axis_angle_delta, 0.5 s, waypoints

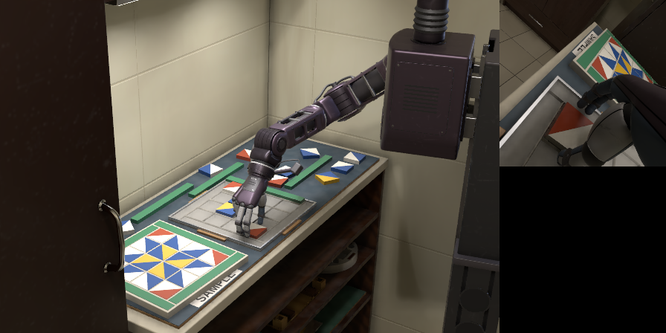R 403 22 34, -1 1 -100, 25 97 1, 54, tips 12 6 105, 20 72 105, 5 72 105, -8 34 51, -18 34 46. Base. Camera -79 1511 933, 28 -86 -43, -95 -32 1

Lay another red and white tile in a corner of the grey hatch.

position: 3.0 -7.9 3.0; rotation: 0.01 0.00 -1.00 16.6; gripper: 5.5; thumb: 0.0 0.1 0.0; index: 0.0 0.1 0.0; middle: 0.0 0.0 0.0; ring: 0.0 0.0 0.3; little: 0.0 -0.1 0.3
base: 0.0 0.0 0.0
